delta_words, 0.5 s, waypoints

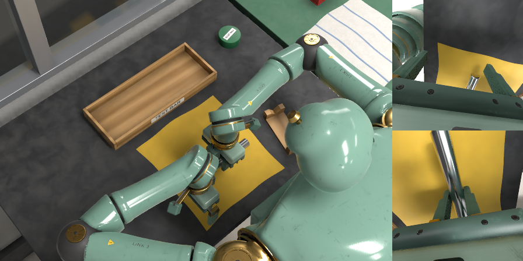R 106 1311 664, 0 100 0, 65 0 -76, 25. L 38 1278 534, 1 100 1, -65 -1 76, 110. Base. Camera 1363, 3 87 50, 100 -3 0

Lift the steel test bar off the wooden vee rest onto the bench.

R left 1 down 8 near 1 tipaway 0 close 25 L right 0 close 40 B500500500
